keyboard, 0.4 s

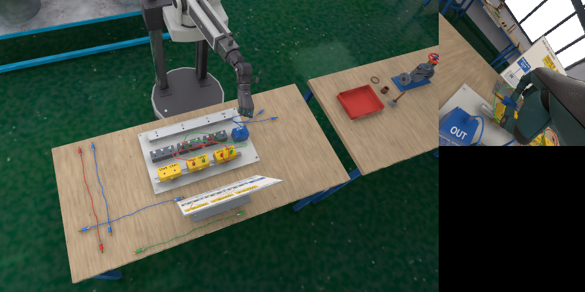R 239 1241 773, -11 95 -30, 32 -25 -91, 0, tips 20 36 104, 20 58 104, 7 32 70, -8 29 64, -17 31 57. Base. Camera 2276, 8 90 43, 100 -9 0

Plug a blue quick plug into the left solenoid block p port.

> a46 f30 s25 k7 q4 j19
